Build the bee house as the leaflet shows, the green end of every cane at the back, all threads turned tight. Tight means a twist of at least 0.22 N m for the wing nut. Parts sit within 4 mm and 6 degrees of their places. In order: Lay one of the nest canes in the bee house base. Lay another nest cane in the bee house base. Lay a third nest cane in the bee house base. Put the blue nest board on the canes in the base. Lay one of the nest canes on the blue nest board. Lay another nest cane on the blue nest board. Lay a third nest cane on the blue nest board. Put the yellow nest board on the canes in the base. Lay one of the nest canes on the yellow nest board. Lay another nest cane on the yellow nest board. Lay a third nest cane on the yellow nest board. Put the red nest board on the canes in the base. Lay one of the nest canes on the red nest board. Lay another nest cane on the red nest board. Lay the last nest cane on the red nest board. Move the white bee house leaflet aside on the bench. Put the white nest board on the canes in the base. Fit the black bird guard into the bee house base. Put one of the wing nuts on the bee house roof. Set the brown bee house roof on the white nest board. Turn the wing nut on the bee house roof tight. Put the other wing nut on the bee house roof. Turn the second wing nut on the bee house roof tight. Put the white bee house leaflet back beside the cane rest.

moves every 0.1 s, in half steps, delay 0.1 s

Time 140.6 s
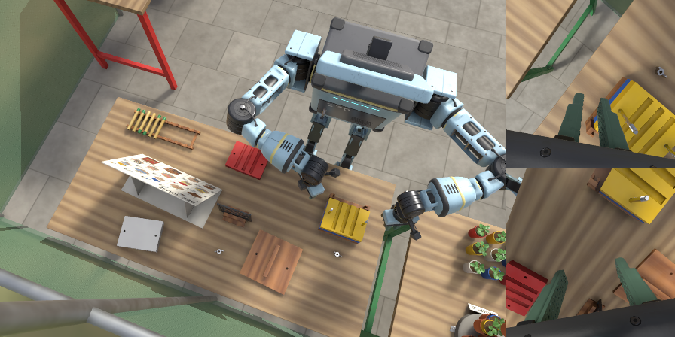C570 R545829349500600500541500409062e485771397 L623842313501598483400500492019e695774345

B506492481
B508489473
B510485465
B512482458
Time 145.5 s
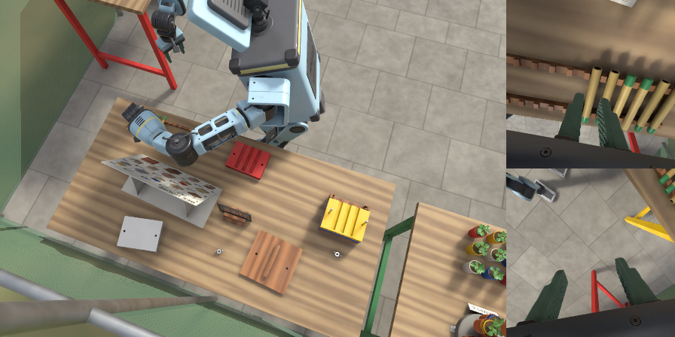C570 R408829503500600500424500435062e438771575 L379868433507598517407500537019e431791376

L500500500
hold
L502502501
L503512506
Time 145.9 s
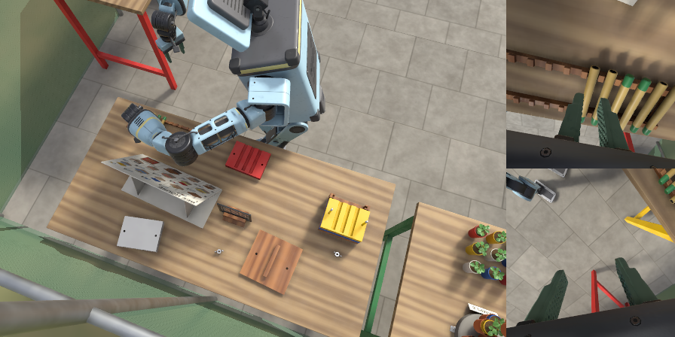C570 R408829503500600500424500435062e438771575 L378868433506598518406500535019e431791376

L506526513500502500500
L510544519
L510554522500502500500
L507550516
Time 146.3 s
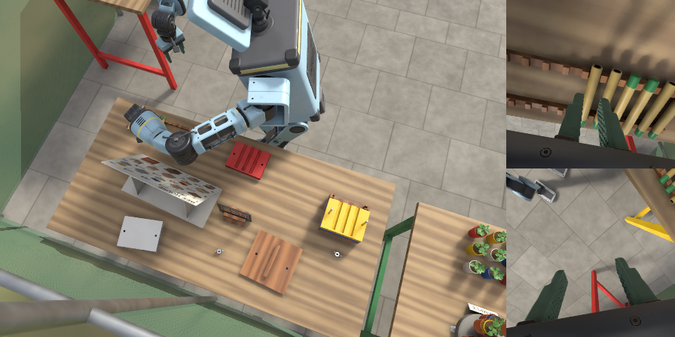C570 R408829503500600500424500435062e438771575 L379874436507598518407500536019e430793378

L501536505
L499518502
hold
hold
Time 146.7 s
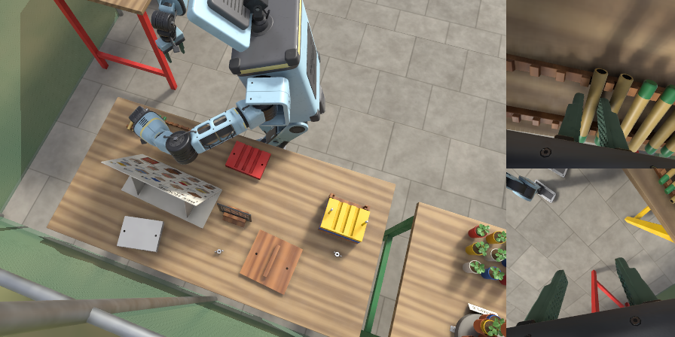C570 R408829503500600500424500435062e438771575 L380882438507598518407500536019e430798380

L500500500500500500481
hold
hold
hold
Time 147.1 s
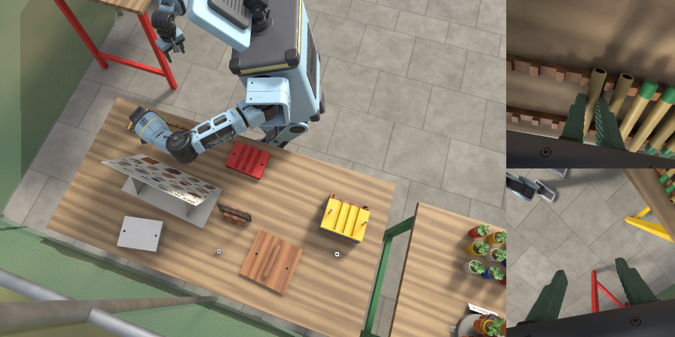C570 R408829503500600500424500435062e438771575 L380882438507598518407500536014e430798380

L500498500
L500484500
L501468498500504500500
L504454493500524500500
L506448485500546500500
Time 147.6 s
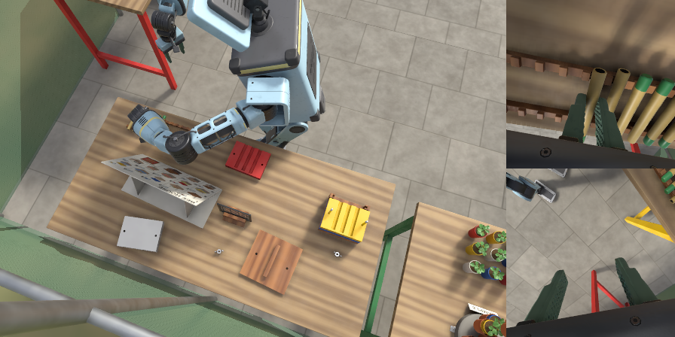C570 R408829503500600500424500435062e438771575 L381876437508598517410500543014e430795379

L509452480500566500500
L511460476501580498500
L512466475501584498500
L512468475501584498500e498480503
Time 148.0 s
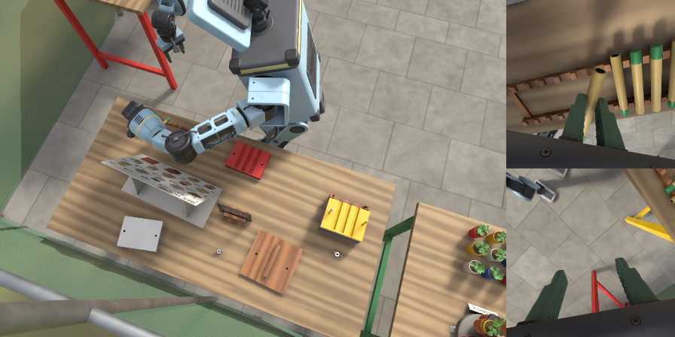C570 R408829503500600500424500435062e438771575 L383866432517598511447500585014e430791378

L510468474500584500500
L510466471500586500500
L512468470499586497500
L511464472499584497500
